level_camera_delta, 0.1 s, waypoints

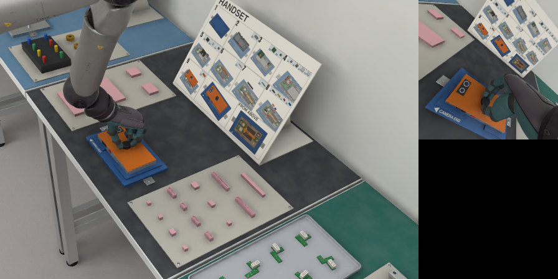R -143 937 1081, 0 100 -1, 82 0 57, 16, tips 14 31 124, 23 61 125, 6 62 124, -10 43 56, -22 42 51. Base. Camera 979, 5 64 76, 100 -7 0

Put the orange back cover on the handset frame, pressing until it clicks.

R500513499500500500486t501511497i499495498m500498499r500500500l501499501 B500500500
